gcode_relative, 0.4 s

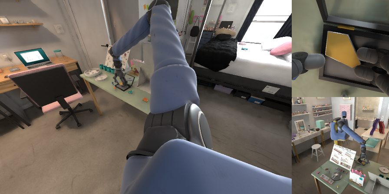R 707 -790 814, 11 -3 -99, -98 16 -11, 46, tips 0 -35 159, 15 34 160, -15 34 160. Base. Head -66 39. Camera 90 -87 1375, 32 -71 -64, -91 -41 0

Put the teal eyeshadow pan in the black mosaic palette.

G91 G1 X-10.5 Y5.3 Z28.4 A1.8 B0.0 C-15.0 S49.0
M100 (thumb) 0.0 -1.2 1.0
M100 (index) 0.0 1.8 1.1
M100 (middle) 0.0 1.9 1.0
